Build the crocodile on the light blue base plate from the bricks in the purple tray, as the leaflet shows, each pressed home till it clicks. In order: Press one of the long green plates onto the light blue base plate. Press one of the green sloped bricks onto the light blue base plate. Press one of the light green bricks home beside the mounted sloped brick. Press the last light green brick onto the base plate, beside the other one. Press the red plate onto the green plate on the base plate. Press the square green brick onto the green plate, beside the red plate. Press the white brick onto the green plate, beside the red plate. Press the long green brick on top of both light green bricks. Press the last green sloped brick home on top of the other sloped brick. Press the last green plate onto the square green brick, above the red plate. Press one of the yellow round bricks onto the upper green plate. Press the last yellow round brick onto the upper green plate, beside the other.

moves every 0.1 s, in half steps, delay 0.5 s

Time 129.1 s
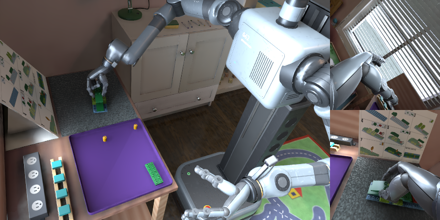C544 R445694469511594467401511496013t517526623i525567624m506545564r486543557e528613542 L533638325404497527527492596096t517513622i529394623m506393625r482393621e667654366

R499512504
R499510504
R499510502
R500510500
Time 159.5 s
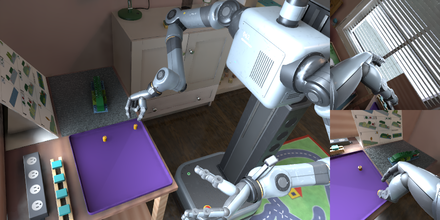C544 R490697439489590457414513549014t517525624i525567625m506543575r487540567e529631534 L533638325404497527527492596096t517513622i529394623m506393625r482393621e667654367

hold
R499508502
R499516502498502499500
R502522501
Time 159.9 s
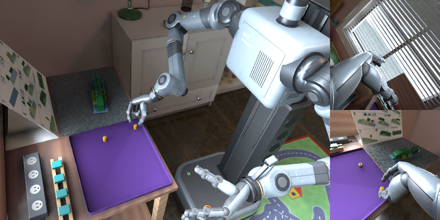C544 R490701438488589456415514550014t517525624i525567625m506543575r487540567e530633533 L533638325404497527527492596096t517513622i529394623m506393625r482393621e666654367

R502522501
R500518500
R500512500
R500506500
hold
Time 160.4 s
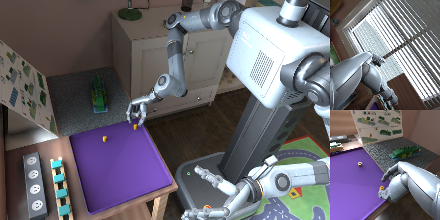C544 R490703438488589455415515551014t517525624i525567625m506543575r487540567e531635532 L533638325404497527527492596096t517513622i529394623m506393625r482393621e666654367

hold
Rt500503500i500497500
Rt500505500i500495500
Rt500505500
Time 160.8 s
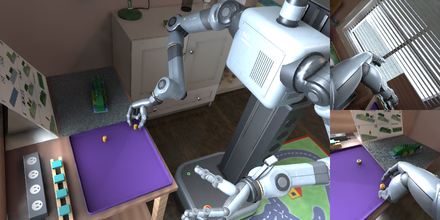C544 R490706438488589455415515551014t517525624i525567625m506543575r487540567e531636532 L533638325404497527527492596096t517513622i529394623m506393625r482393621e666654367

Rt500504500i500495500
Rt500504500i500495500
Rt500504500i500495500
Rt500502500i500499500
Rt501510497i499489496m500500499r500500498
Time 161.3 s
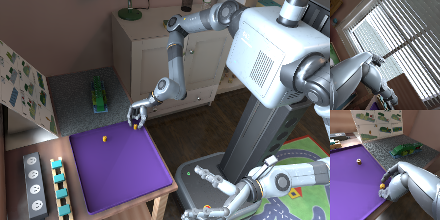C544 R490707438488589455415515551009t517528624i525564625m506543575r487540567e531636532 L533638325404497527527492596096t517513622i529394623m506393625r482393621e666654367

Rt502521492i498479490m500500497r500500497
Rt504530487i498471485
Rt505528488m500500497r500500497
Rt507528488i498471485m500500497r500500497
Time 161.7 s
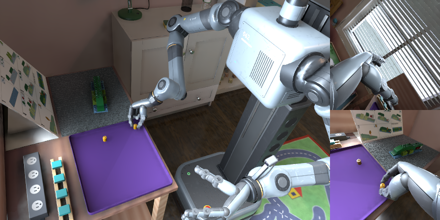C544 R490706438488589455415515551004t517532624i525560625m506543575r487540567e531636532 L533638325404497527527492596096t517513622i529394623m506393625r482393621e666654367

Rm500500497r500500497
Rt510527488m500500497r500500497
hold
R499498502m500500497r500500497
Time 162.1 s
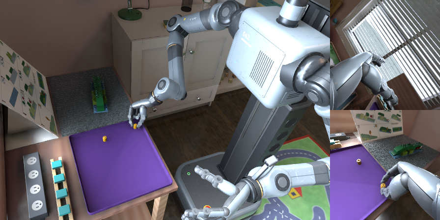C544 R490706438488589455415515551000t513535622i524558624m506544572r487540564e531636532 L533638325404497527527492596096t517513622i529394623m506393625r482393621e666654367

R499482502
R497464503
R481448519500502500500t511527488m500500497r500501498e491464520
R463442541501506498500e492446531
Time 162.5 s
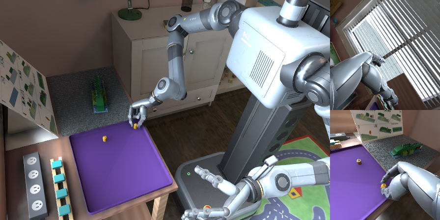C544 R490706438488589455415515551000t512536622i524558624m506544569r487540561e531636532 L533638325404497527527492596096t517513622i529394623m506393625r482393621e666654367

R446450560501508498500e500438538
R436462572500510500500t512527488m500501499r500502499e506438538
R430472578500510500500e510440535
R428478579503510499500e510444528
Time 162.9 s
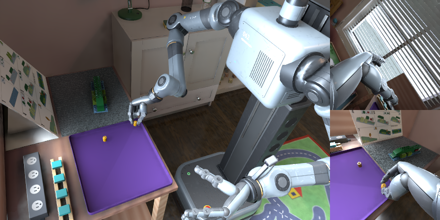C544 R490701439488589455415515551000t512536622i524558625m506544566r487540558e531634533 L533638325404497527527492596096t517513622i529394623m506393625r482393621e666654367

R428482579503510499500
R428486579500510500500
R429492582500510500500
R429494582500508500500
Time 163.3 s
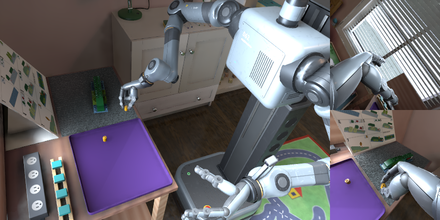C544 R477691452486589456419515557000t513535622i524558625m506544563r486542556e531622541 L533638325404497527527492596096t517513622i529394623m506393625r482393621e667654367

R427498581500508500500
R430502580501510498500e494488498
R433508575501510498500e491494495
R443518565502510501500e492506493
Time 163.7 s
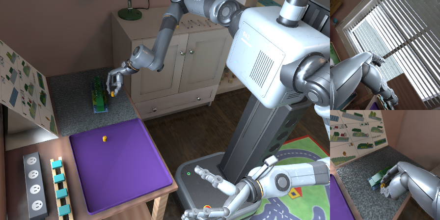C544 R460688470484589458423515562000t515535623i525558625m506545563r486543556e533611546 L533638325404497527527492596096t517513622i529394623m506393625r482393621e666654367

R463526541502508501500
R484528518
R496520505
R500510500
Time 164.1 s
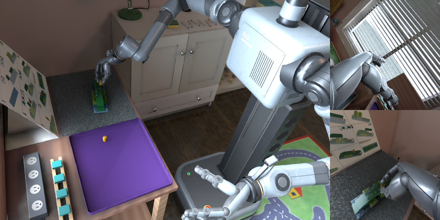C544 R443688489482589459429517568000t515535623i525558625m506545563r486543556e533607547 L533638325404497527527492596096t517513622i529394623m506393625r482393621e667654366

hold
hold
Rt511527488i498470484
hold
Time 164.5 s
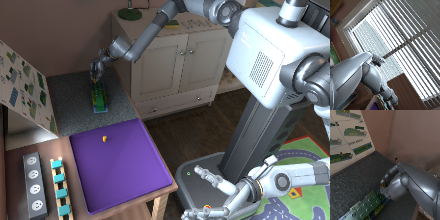C544 R437693495481590460431516570000t515535623i525558625m506545563r486543556e532609545 L533638325404497527527492596096t517513622i529394623m506393625r482393621e667654366

hold
R504506499497502501500
R505512497
R505510497499502502500
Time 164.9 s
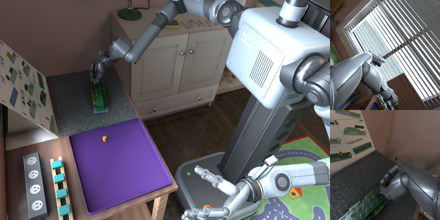C544 R437694495480590461431516571000t515535623i525558625m506545563r486543556e532610545 L533638325404497527527492596096t517513622i529394623m506393625r482393621e667654366

R501508498
R501508498
R500508500
R502510501
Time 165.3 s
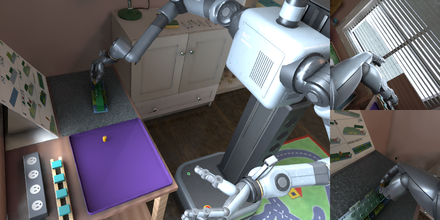C544 R438695495480589460432516571001t518534623i525559625m506545563r486543556e532611545 L533638325404497527527492596096t517513622i529394623m506393625r482393621e667654366

R502512501
R502514501
R502516501
Rt505529487
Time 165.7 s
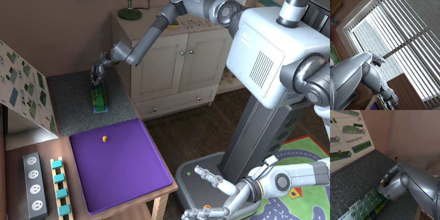C544 R438696494478589460432516571001t519534623i525559625m506545563r486543556e532612545 L533638325404497527527492596096t517513622i529394623m506393625r482393621e667654366

hold
hold
R502510501
R501504503t504529488
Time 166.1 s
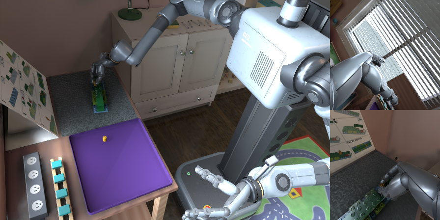C544 R438697494478589460432515571001t520534623i525558625m506545563r486543556e532613545 L534638325404497527527492596096t517513622i529394623m506393625r482393621e667654366

R501502503499498497500
R503504503
hold
R503504503501500498500
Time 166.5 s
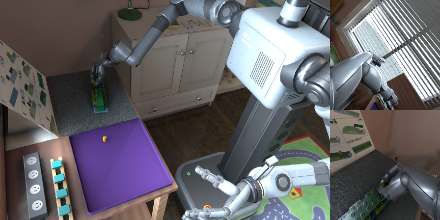C544 R438697494478589460432515571001t519534623i525558625m506545563r486543556e532613545 L534638325404497527527492596096t517513622i529394623m506393625r482393621e667654366

R503506503
R501510503
R502512501
R504516501
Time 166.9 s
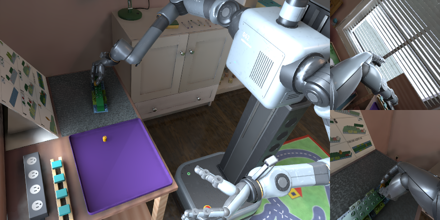C544 R438696495479589459431516571001t517533623i524558625m506545563r486543556e532612545 L533638325404497527527492596096t517513622i529394623m506393625r482393621e667654366

R503518503
R503520503
hold
hold
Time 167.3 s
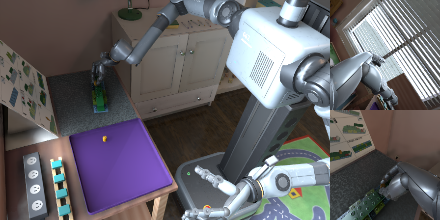C544 R438696495479589459431516571001t517533623i524557625m506545563r486543556e532612545 L534638325404497527527492596096t517513622i529394623m506393625r482393621e667654366

R503512503501500496500
R503504503
R501504504
R501504504
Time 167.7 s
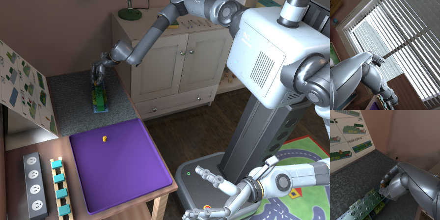C544 R438697494478589459431516571002t517533623i524557624m506545563r486543556e532613545 L534638325404497527527492596096t517513622i529394623m506393625r482393621e667654366

R503506505
R501510503
R501514503
R501516503
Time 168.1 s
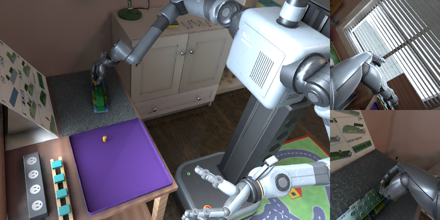C544 R438696495479589459431516571002t517533623i524557624m506545563r486543556e532612545 L533638325404497527527492596096t517513622i529394623m506393625r482393621e667654366

R503520503
R503522503501502496500
Rt507530487i498473485
hold
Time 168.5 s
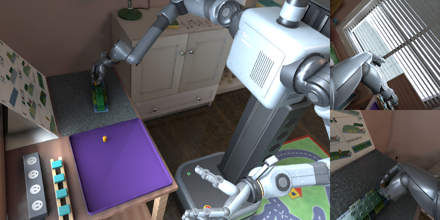C544 R438696495479589459431516571002t516533623i524557624m506545563r486543556e532612545 L534638325404497527527492596096t517513622i529394623m506393625r482393621e667654366

hold
R503512505
R501504504
R501502504
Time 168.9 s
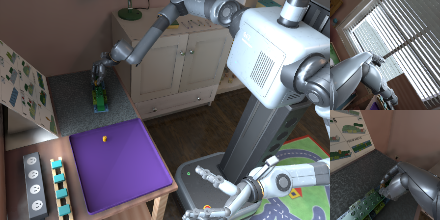C544 R438697495479589459431516571002t517533624i524557624m506545563r486543556e532613545 L534638325404497527527492596096t517513622i529394623m506393625r482393621e667654366

R500502506
R500504506
hold
R501506503
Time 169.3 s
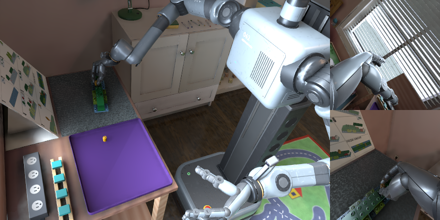C544 R438697495479589460432516571002t517532624i524556624m506545563r486543556e532613545 L534638325404497527527492596096t517513622i529394623m506393625r482393621e667654366

R501510503
R501512503
R501516503
R501518503
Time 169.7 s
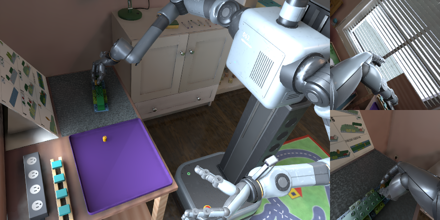C544 R438696496480589460432517571002t516532623i524556624m506545563r486543556e532612545 L533638325404497527527492596096t517513622i529394623m506393625r482393621e667654366

R503520503
hold
hold
R501510504
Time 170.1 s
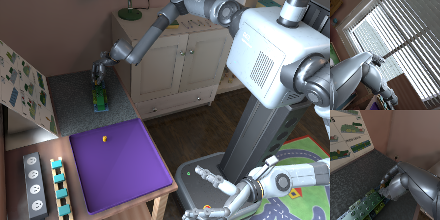C544 R438697496480589460432516571002t516532623i524556624m506545563r486543556e532612545 L534638325404497527527492596096t517513622i529394623m506393625r482393621e667654366

R501502504
R501502504
R500504506
R500504506
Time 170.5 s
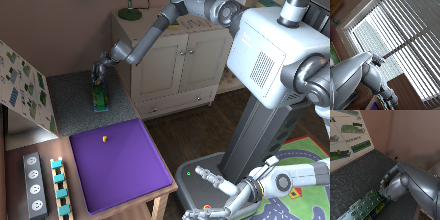C544 R438697496479589460431516571002t516532623i524556624m506545563r486543556e533613545 L534638325404497527527492596096t517513622i529394623m506393625r482393621e667654366

R500504506502500501500
R499506504
R499510502500500500500
R502512501
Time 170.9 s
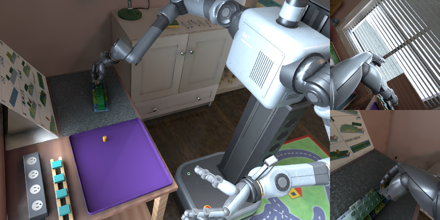C544 R438696496480589460432517571002t516532623i524556624m506545563r486543556e533612546 L533638325404497527527492596096t517513622i529394623m506393625r482393621e667654366

R502516501
R501518503
R503520503e497500497
Rt508531486i498474486
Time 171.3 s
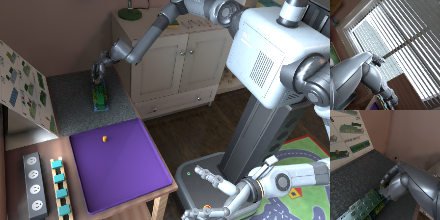C544 R438697497479589460431516571002t516532623i524556624m506545563r486543556e533612546 L533638325404497527527492596096t517513622i529394623m506393625r482393621e667654366

hold
hold
hold
R501510503
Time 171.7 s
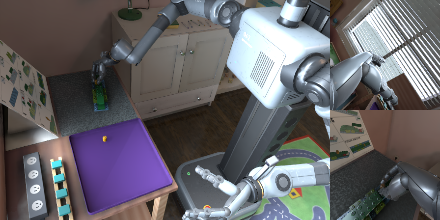C544 R438697497479589460431516571002t516532623i524556624m506545563r486543556e533613546 L534638325404497527527492596096t517513622i529394623m506393625r482393621e667654366

R501502503
R501502504
R499504508
hold
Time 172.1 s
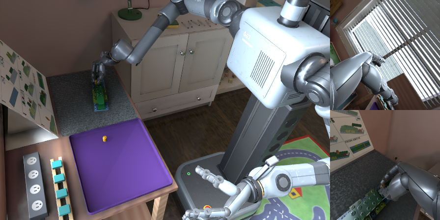C544 R438697497478589460431515571002t516532623i524556624m506545563r486543556e532612545 L534638325404497527527492596096t517513622i529394623m506393625r482393621e667654367

R500504506
R501506504
R501510503
R502512501
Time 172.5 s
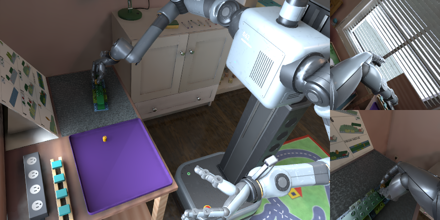C544 R438696498479589460431516571002t516533623i524557624m506545563r486543556e533611546 L533638325404497527527492596096t517513622i529394623m506393625r482393621e667654367

R501516503499500497500
R501518503
R503520503501500498500
hold
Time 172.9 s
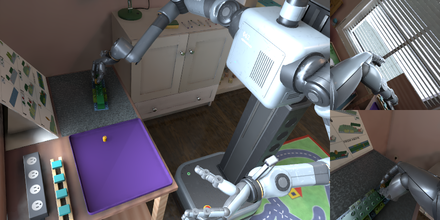C544 R438697498479589460431516571002t516533623i524557624m506545563r486543556e533611546 L533638325404497527527492596096t517513622i529394623m506393625r482393621e667654367

hold
R501512503
R501504503
R501502504
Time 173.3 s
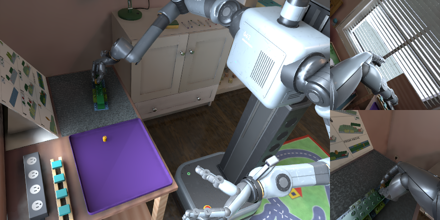C544 R438697498479589459431516571002t516532623i524556624m506545563r486543556e533611546 L534638325404497527527492596096t517513622i529394623m506393625r482393621e667654367

R500504506
R500504506500502500500
hold
R501506503
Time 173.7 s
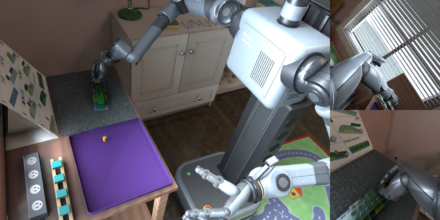C544 R438697498479589459431516571002t516533623i524557624m506545563r486543556e533611546 L534638325404497527527492596096t517513622i529394623m506393625r482393621e667654367

R499510502
R501512503
R501516503
R501518503
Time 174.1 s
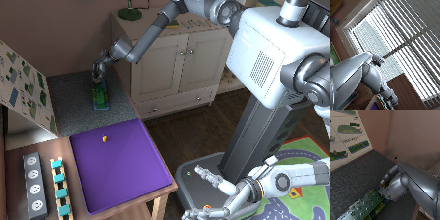C544 R438696499479589460432516571002t516533623i524557624m506545563r486543556e533611546 L533638325404497527527492596096t517513622i529394623m506393625r482393621e667654367

R503520503
hold
hold
R501510503
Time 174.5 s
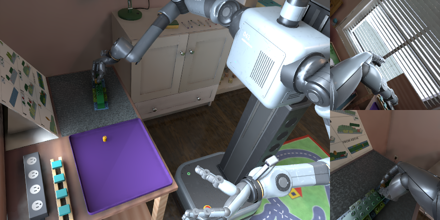C544 R438697499479589459432516571002t516533623i524556624m506545563r486543556e533611546 L534638325404497527527492596096t517513622i529394623m506393625r482393621e667654367

R501504504
R501502504
R500502506
R500504506
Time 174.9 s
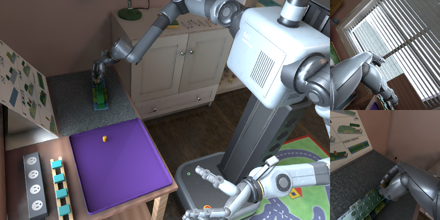C544 R438697499478589459432516571002t516532623i524556624m506545563r486543556e533611546 L534638325404497527527492596096t517513622i529394623m506393625r482393621e667654367

R498504506
R499506504
R499508502
R501512503
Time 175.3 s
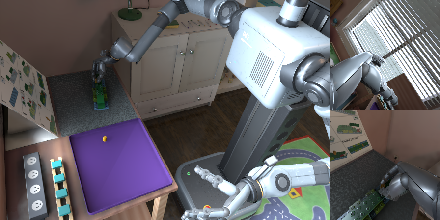C544 R438696499479589459432516571002t516533623i524557624m506545563r486543556e533611546 L533638325404497527527492596096t517513622i529394623m506393625r482393621e667654367

R501516503
R501518503
R501520503
R501520503501500498500
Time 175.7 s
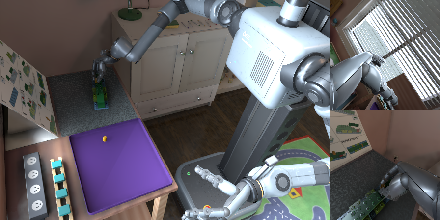C544 R438697500479589460432516571002t516533623i524556624m506545563r486543556e533611546 L533638325404497527527492596096t517513622i529394623m506393625r482393621e667654367

hold
hold
R501510503t508532486i498475487
R501502504
